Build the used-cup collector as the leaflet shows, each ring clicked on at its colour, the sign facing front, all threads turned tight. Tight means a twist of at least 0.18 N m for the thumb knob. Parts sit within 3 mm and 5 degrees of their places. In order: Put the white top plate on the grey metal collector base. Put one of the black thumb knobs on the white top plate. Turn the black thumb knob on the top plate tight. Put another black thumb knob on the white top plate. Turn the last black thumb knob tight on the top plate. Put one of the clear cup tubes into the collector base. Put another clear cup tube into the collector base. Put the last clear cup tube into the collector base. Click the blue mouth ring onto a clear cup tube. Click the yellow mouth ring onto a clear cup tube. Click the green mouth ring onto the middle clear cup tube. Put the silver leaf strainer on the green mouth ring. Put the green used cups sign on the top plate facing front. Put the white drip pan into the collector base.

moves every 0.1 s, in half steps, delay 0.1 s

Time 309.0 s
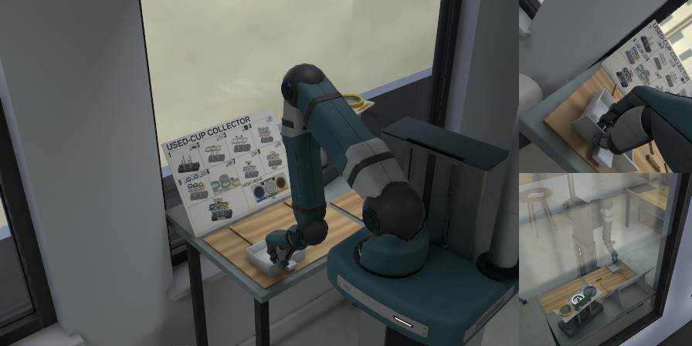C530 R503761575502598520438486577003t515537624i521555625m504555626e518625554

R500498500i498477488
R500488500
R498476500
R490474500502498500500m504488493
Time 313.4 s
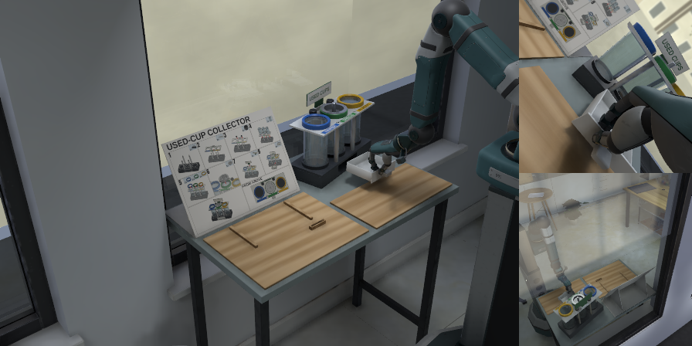C530 R592751684499598520426486566001t516538624i521555625m508554626e624616648

B471500500
B478500500
B484500500
B491500500
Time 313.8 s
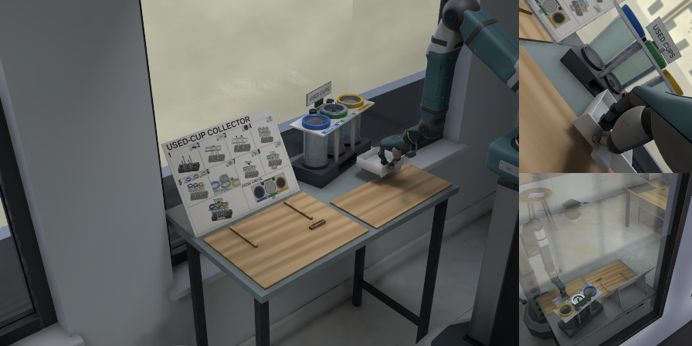C530 R600751691499598520426486566001t516538624i521555625m508554626e631616655

hold
hold
R486502498500496498500
R471508498500492498500
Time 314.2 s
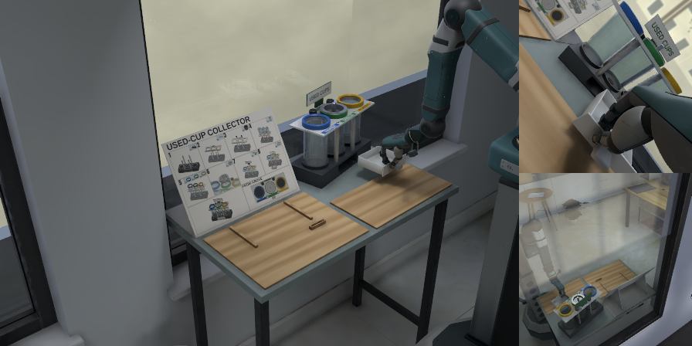C530 R600751692499598520426486566001t516538624i521555625m508554626e632616656

R461516494501488496500t505536480m497485491
R456520491501486496500
R465520493501490496500
R478518499
